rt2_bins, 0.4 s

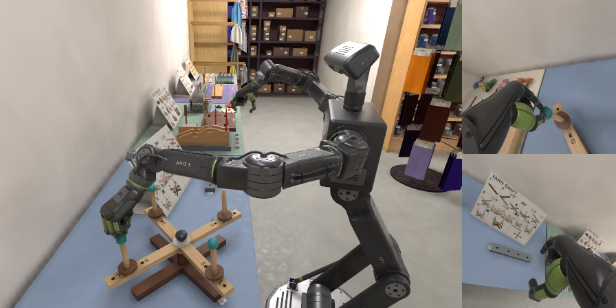R 462 -264 375, 1 1 -100, 100 0 1, 39, tips 15 10 115, 15 84 115, 6 43 74, -10 41 66, -21 39 60. L 619 515 243, 1 0 -100, -57 -82 -1, 1, tips 15 -35 124, 16 -58 125, 6 -44 74, -10 -40 66, -21 -39 59. Base. Camera 170 1056 772, 23 -88 -42, -97 -26 1

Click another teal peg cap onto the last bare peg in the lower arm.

0 127 127 128 128 128 128 151 128 128 128 128 128 128 128 128 128 128 128 128 128 128 128 128 129 118 128 128 128 252 128 128 128 128 128 128 128 128 128 128 128 128 128 128 128 128 128 128
